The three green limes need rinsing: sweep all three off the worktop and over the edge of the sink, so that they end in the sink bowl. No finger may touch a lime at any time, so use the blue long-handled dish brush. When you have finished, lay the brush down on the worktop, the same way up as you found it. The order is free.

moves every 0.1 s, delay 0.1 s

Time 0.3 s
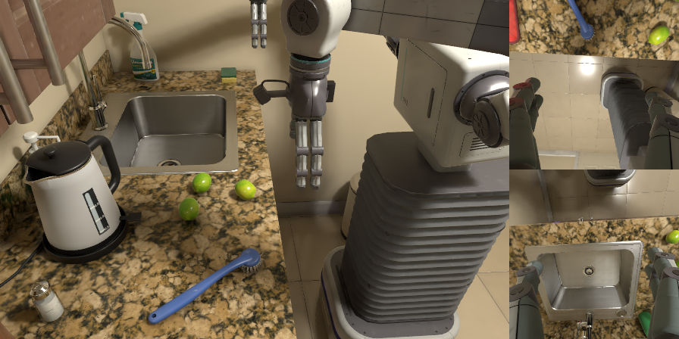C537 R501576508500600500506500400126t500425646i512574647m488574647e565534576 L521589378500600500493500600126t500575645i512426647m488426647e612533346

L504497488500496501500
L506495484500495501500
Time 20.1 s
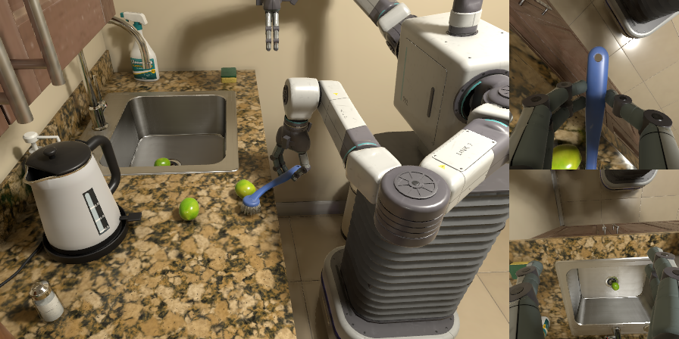C537 R512591546500600500507500400126t500425646i512574647m488574647e582552606 L523651446494600502579505439019t500520645i512485646m488485646e564598356

L483498519e484497521
L480498522
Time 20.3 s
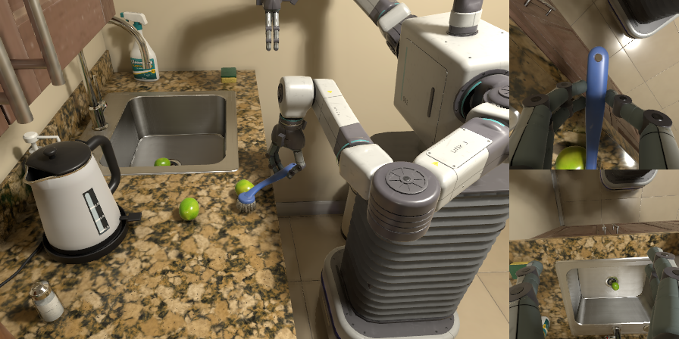C537 R512591546500600500507500400126t500425646i512574647m488574647e582552606 L520651449494600502579505439019t500520645i512485646m488485646e561598360

L478498524
L477498526
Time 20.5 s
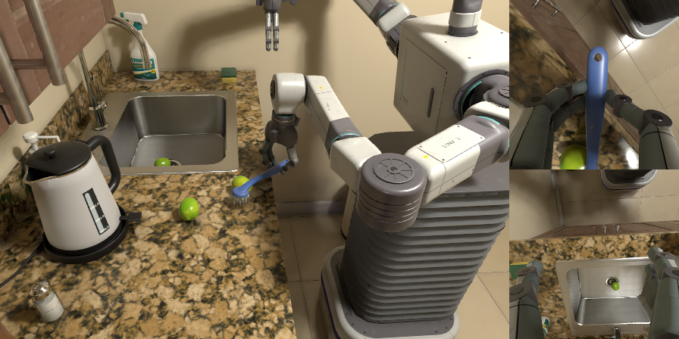C537 R512591546500600500507500400126t500425646i512574647m488574647e582553606 L515651454495600501579505439019t500520645i512484646m488485646e557597365

L476498527
L475496527
